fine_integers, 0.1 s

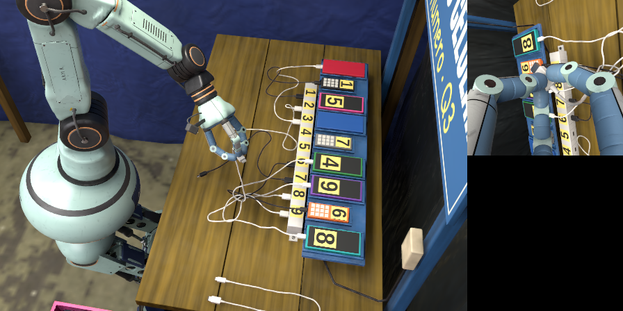R 338 -144 258, 40 -62 -67, -20 66 -73, 6, tips 0 -6 141, 13 2 144, -14 2 144. Base. Camera 223 -912 1232, 8 61 -78, 99 -15 -1
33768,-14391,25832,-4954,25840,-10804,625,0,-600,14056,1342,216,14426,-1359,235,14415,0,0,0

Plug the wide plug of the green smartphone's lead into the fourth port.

35255,-10218,25750,-6725,24765,-10428,0,0,-542,14055,-287,-115,13606,268,-97,13597,4,1,2
